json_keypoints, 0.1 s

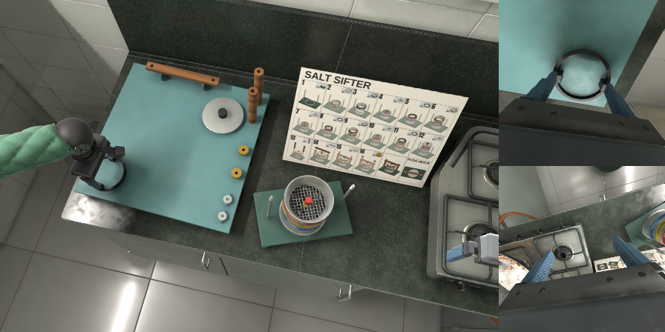R 548 -423 304, 0 0 -100, 0 100 0, 110. L 625 496 75, 0 1 -100, -100 4 0, 89. Camera 333 3 1088, 37 9 -93, 24 -97 0
{"right": {"points": [548.4, -422.4, 424.4, 548.1, -487.6, 304.5, 548.2, -357.6, 304.3]}, "left": {"points": [624.7, 494.7, 195.3, 570.2, 497.6, 75.4, 678.9, 493.5, 75.2]}}

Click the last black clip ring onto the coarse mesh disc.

{"right": {"points": [548.3, -422.4, 424.5, 548.0, -487.4, 304.6, 548.0, -357.4, 304.5]}, "left": {"points": [625.0, 494.7, 198.4, 575.0, 497.3, 78.6, 674.1, 493.6, 78.3]}}
